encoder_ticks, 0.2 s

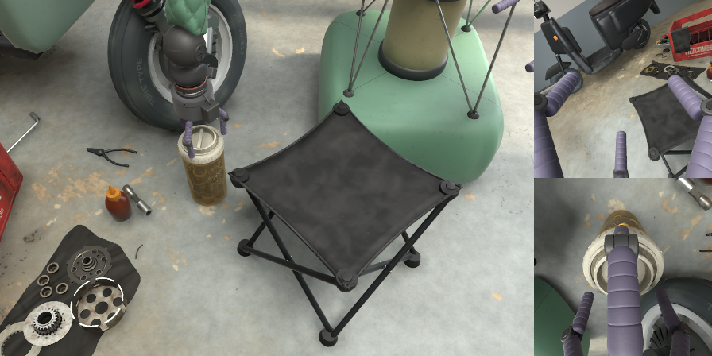R joints 58 75 45 26 147 -20 131, 323 -501 208, 0 0 -100, 35 -94 0, 94. L joints 33 56 43 96 102 72 -27, 415 24 576, 59 -80 -7, -80 -60 2, 102. Torso joints 24. Camera 1007 -299 970, -61 -5 -79, -8 100 0
2706,2899,2564,2340,3725,1823,3542,94,2418,2688,2533,3138,3203,2872,1746,102,24

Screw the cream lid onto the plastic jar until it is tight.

2706,2900,2562,2340,3726,1821,3541,97,2418,2689,2533,3138,3203,2872,1746,102,25
